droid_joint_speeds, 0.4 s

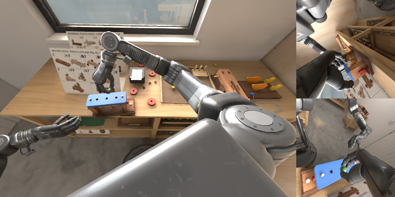R joints 67 18 -55 82 94 -92 -56, 446 -3 195, 1 0 -100, -41 91 0, 11, tips 16 33 124, 24 60 125, 6 60 125, -10 43 56, -22 42 51. L joints 9 55 -17 99 126 -66 -167, 416 222 113, 70 -65 -31, 70 71 10, 59, tips 15 -10 124, 22 -84 125, 4 -84 125, -12 -85 122, -27 -86 109. Torso joints 324. Base. Head -27 55. Camera 65 -31 603, 49 -26 -83, -46 -89 1

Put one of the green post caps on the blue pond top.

[0.16, -0.65, -0.12, -0.85, -0.14, 0.09, -0.34, 0.99, 0.000, 0.000, 0.000, 0.000, 0.000, 0.000, 0.000, 0.000, 0.000, 0.000, 0.000, 0.000, 0.000, 0.000, 0.000, 0.00, 0.00, 0.00, 0.01, 0.00, 0.00, 0.00, 0.38, 0.000, 0.000, 0.000, 0.000, 0.000, 0.000, 0.000, 0.000, 0.000, 0.000, 0.000, 0.000, 0.000, 0.000, 0.000, 0.000, 0.000, 0.000, 0.000, 0.00, 0.00]
